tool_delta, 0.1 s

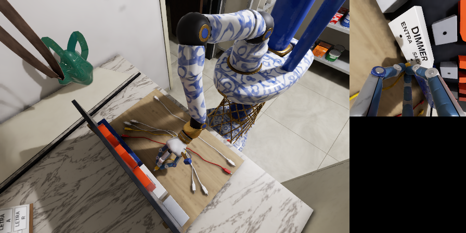R -104 703 189, -68 49 -54, -73 -55 41, 4, tips 0 -14 145, 2 1 141, -11 6 145. Base. Camera 772, -5 85 52, 100 6 0

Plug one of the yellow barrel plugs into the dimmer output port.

R500500501500500500497t499510495i505502503m510487492 B500500500
